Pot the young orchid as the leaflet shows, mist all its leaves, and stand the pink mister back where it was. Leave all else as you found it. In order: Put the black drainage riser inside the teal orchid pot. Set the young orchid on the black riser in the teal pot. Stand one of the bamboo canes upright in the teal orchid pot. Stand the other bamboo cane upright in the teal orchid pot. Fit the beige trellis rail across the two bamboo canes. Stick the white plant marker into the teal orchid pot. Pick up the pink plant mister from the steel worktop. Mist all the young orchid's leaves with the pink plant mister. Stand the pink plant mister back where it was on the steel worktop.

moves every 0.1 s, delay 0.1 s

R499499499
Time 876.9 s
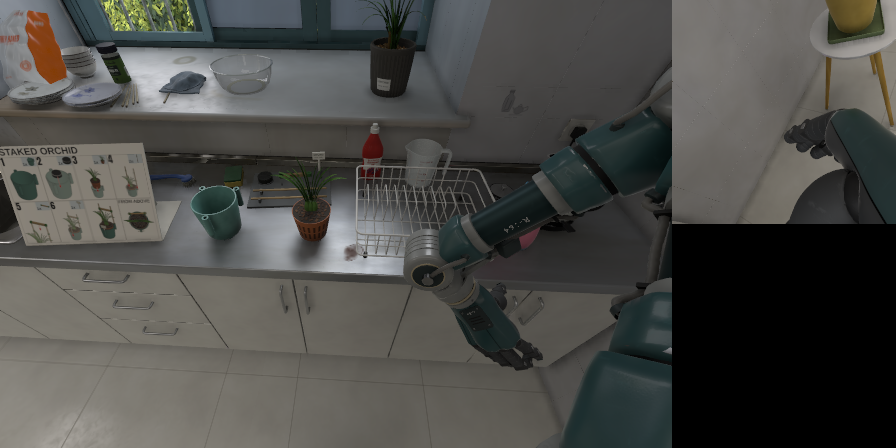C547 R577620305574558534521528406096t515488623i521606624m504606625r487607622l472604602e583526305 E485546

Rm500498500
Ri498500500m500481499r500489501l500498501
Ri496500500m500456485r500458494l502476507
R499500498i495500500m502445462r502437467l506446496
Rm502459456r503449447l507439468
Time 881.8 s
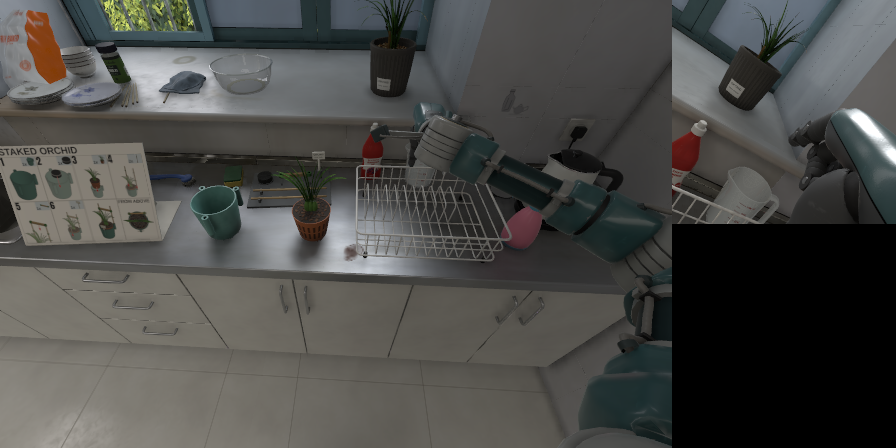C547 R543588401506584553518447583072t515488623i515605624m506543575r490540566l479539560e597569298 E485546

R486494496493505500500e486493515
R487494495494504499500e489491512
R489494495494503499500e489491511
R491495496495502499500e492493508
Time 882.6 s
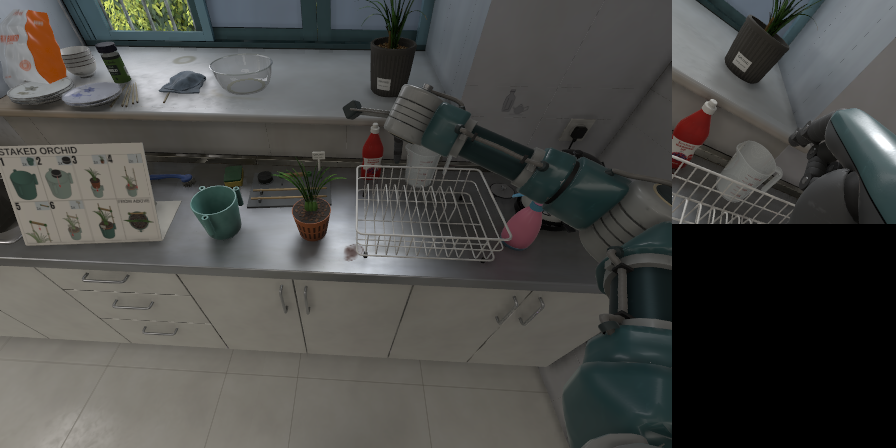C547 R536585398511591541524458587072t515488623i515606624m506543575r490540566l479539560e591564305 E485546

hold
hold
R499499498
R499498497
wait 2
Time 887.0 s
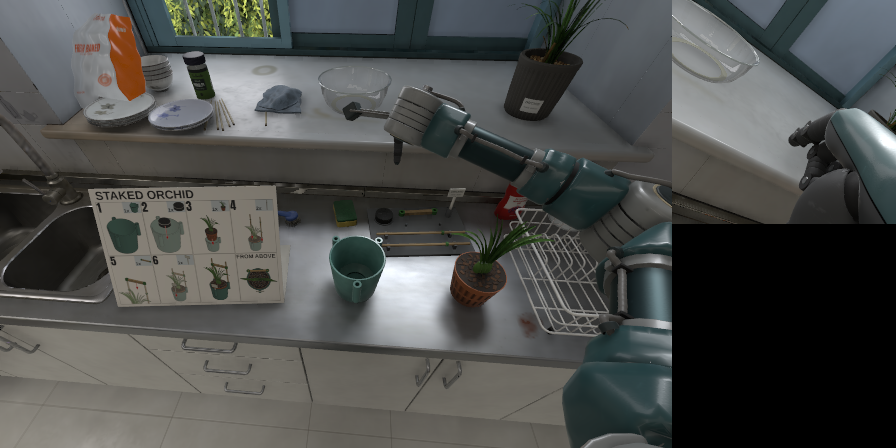C547 R537586398511591541524458587072t515488623i515606624m506543575r490540566l479539560e591564305 E485546

R499520498e500523500
R499521499e500523500
R499522499e500523500
R499522499e500523500
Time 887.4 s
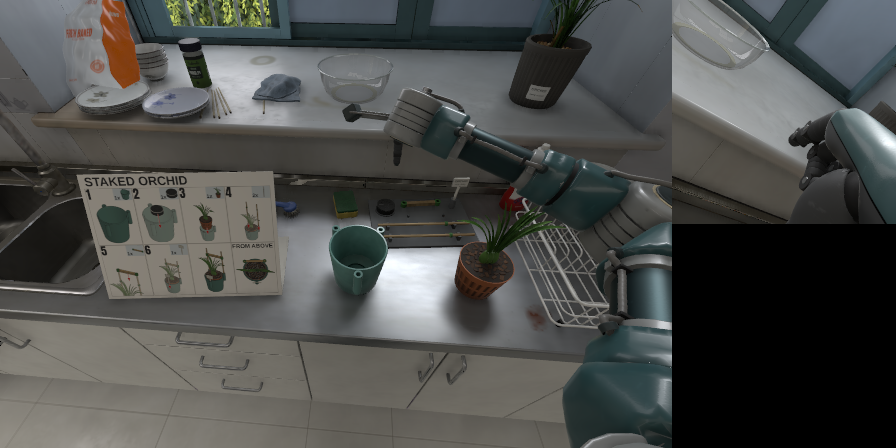C547 R537586398511591541524458587072t515488623i515606624m506543575r490540566l479539560e591564305 E485546

R499521498e500523500
R499521498e500523500
R499519498e500523500
R499514499e500520500
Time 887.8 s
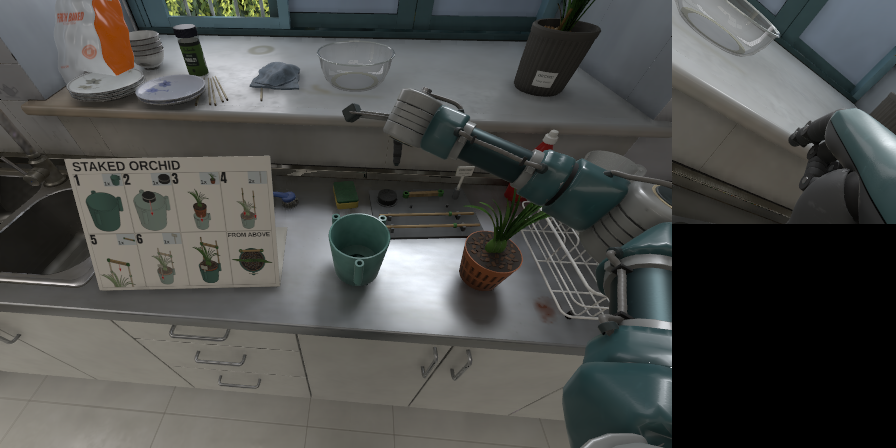C547 R536586398511591541524458587072t515488623i515606624m506543575r490540566l479539560e591564305 E485546

R499507499
hold
hold
hold
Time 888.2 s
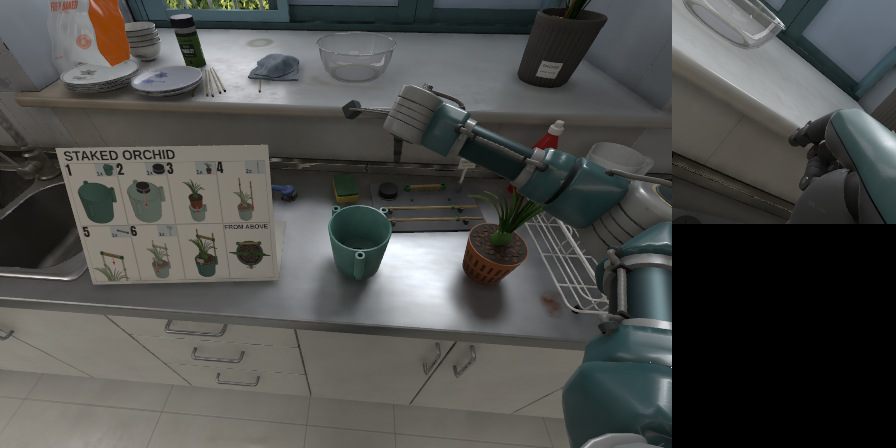C547 R536585398511591541524458587072t515488623i515606624m506543575r490540566l479539560e591564305 E485546

hold
R500502502498501500500t500503501i500497501
R499506505496502500500t500509502i500492502
R498510510494503500500t500511501i500489501
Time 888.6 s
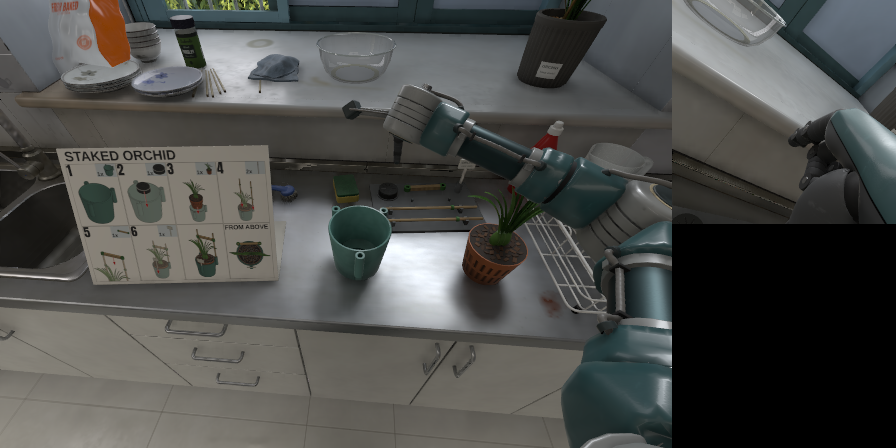C547 R537586399511591539524459588069t515489623i515604624m506543575r490540566l479539560e590564306 E485546

R498515515491504501500t500511500i500488500
R499520521488506501500t500503500i500496500
R499523525487507501500t500504500i500497500
R499523525486506501500t500508501i500491501m500500499l500500499
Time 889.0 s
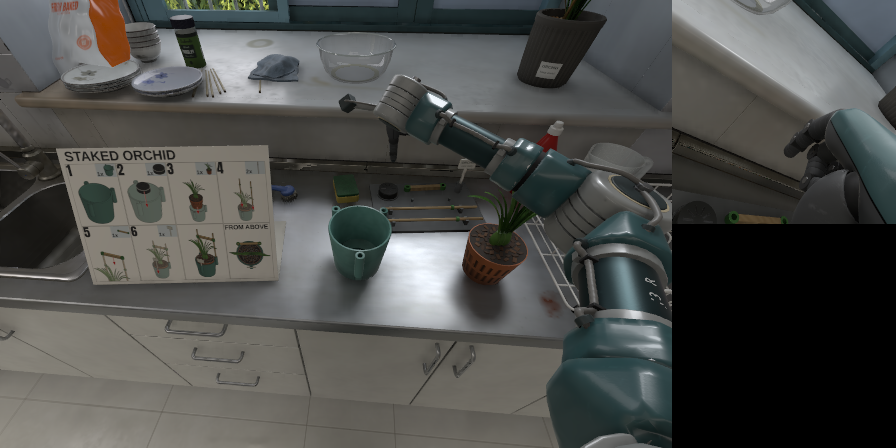C547 R536595407512597521533476591053t515500625i515592625m506543575r490540566l479539560e579565313 E485546

R499522523487506501500t500501500i500498500
R499518519490505500500t500505500i500494500
R499514514492504500500t500498499i500504499
R500508509495503500500
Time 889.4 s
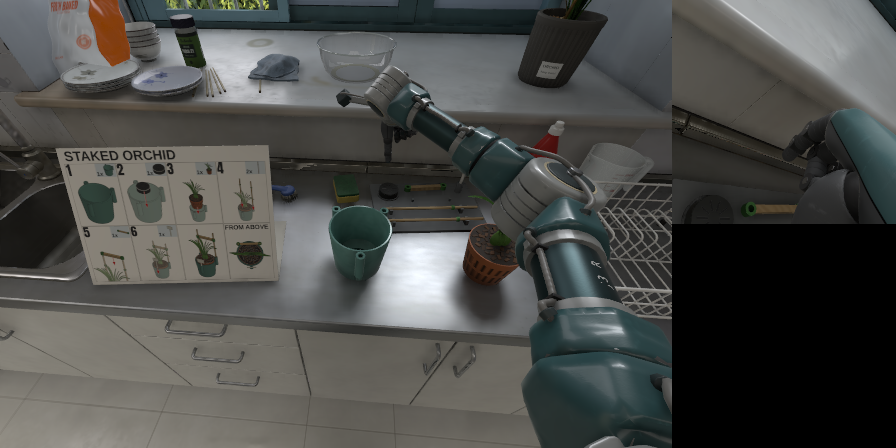C547 R537603415512599505539491592044t515505625i516586626m506543574r490540566l479539559e568565318 E485546

R500505505497502500500m500500501
hold
hold
hold
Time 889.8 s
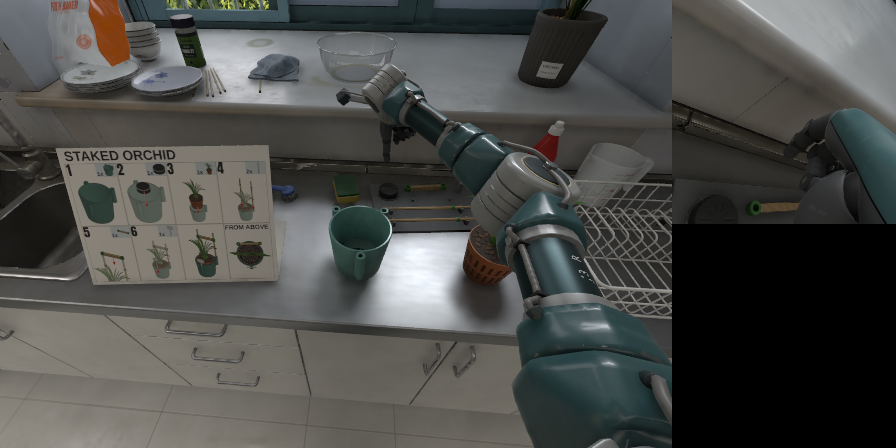C547 R537605417512599500541495591048t515503624i516590625m506543575r490540566l479539559e561565320 E485546

hold
R500504498
R500510498
R501519497
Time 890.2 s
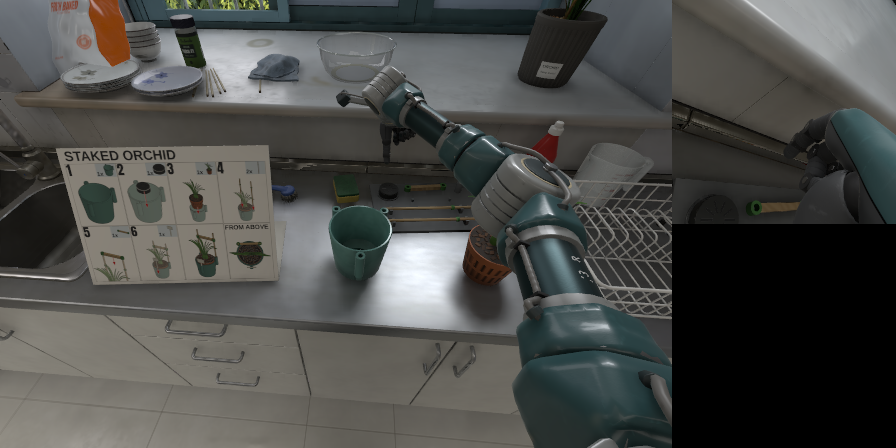C547 R537606417512599500541495591049t515503624i516590625m506543575r490540566l479539559e561565320 E485546

R501526496
R502533495
R502536495e501513498
R502536496
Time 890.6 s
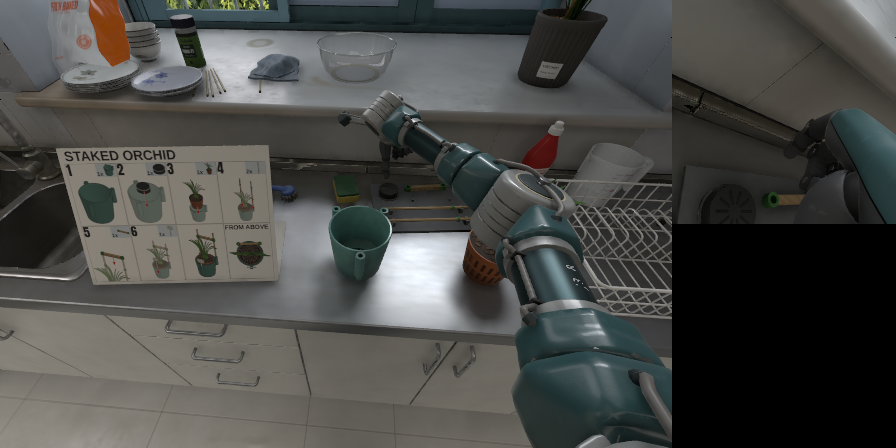C547 R538619416512599500541495591049t515503624i516590625m506543575r490540566l479539559e562571319 E485546

R502531496
R501525496
R500520497
R499514498
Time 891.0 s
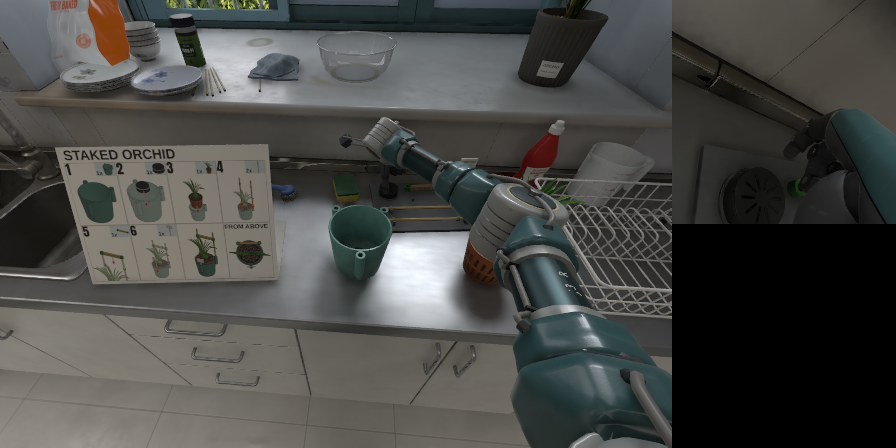C547 R539631415512599500541495591049t515503624i516590625m506543575r490540566l479539559e562575318 E485546

R499510498
R499507499
R499504499
hold
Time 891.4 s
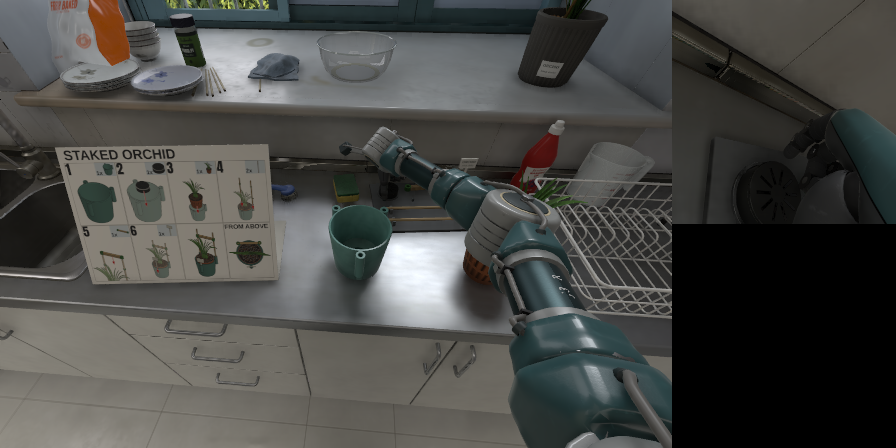C547 R539636415512599500541495591049t515503624i516590625m506543575r490540566l479539559e561578318 E485546

R500500498
hold
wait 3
R500498498
hold
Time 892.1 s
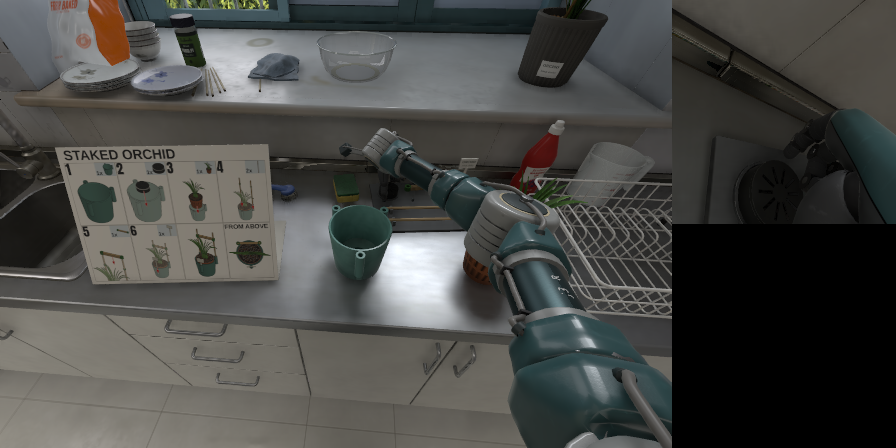C547 R539636415512599500541495591049t515503624i516590625m506543575r490540566l479539559e561578318 E485546

hold
hold
R500499499t500507500i500493500
R501499500t500512500i500487500
Rt500513500i500486500
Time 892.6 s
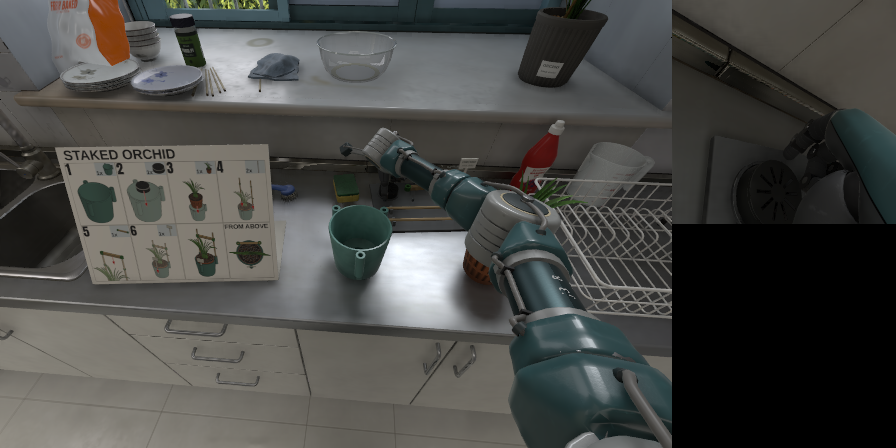C547 R539636415512599500541495591043t515506624i516586625m506543575r490540566l479539559e561578318 E485546

Rt500502500i500497500m500500499
Rt500505500i500497500m500500498r500501498l500500499
Rt500508500i500495500m500500497r500500497l501500497
Rm500500497r500500497
Rt501511499i501492499m500500497r500500497l501501497
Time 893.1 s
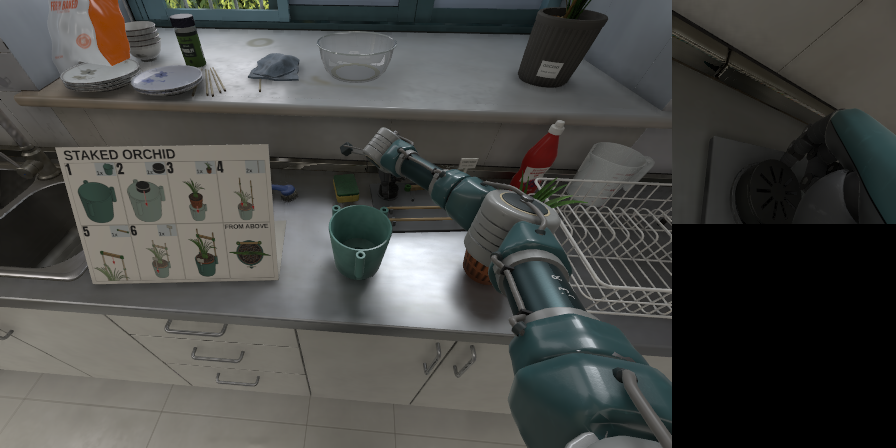C547 R539636415512599500541495591034t515511624i515578625m506544572r490540564l479539557e561578318 E485546

Rm501500497r500500497
Rm501500497r500500497l500500498
Ri500493499m500500497r500500497l500500498
Rm500500497l500500498
Rm500500497r500501497l500501498
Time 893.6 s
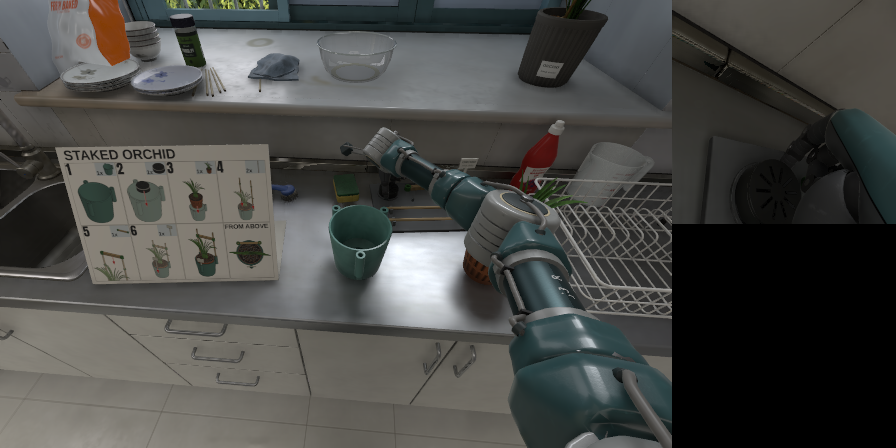C547 R539636415512599500541495591034t515512624i515577625m506544568r490540559l479540554e561578318 E485546

R499496499
R499492498m500500497l500501498
R497486496
R493481493499498499500m500501498r500501499l500501499
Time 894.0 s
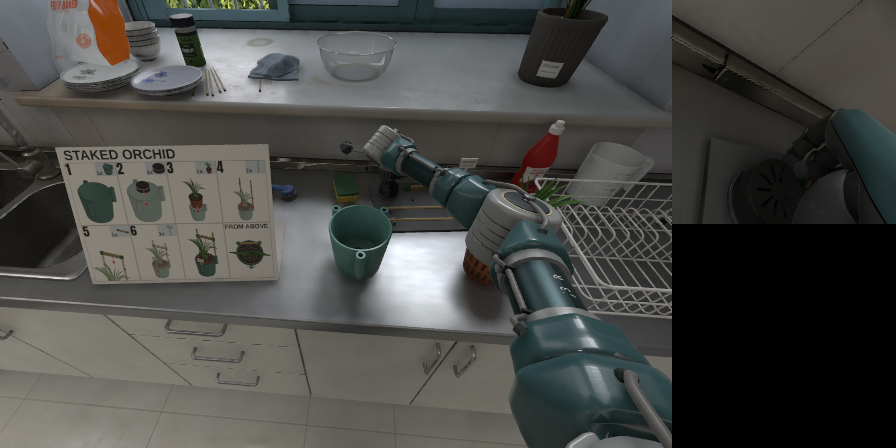C547 R539634415512599500541495591033t515512624i515578625m507544564r490541557l478541552e561577318 E485546

R489474487498495498500
R485469480498493498500
R483466472498491497500t500509499i501492499m500501500r499502499e519487496
R482465466497489497500e520484496
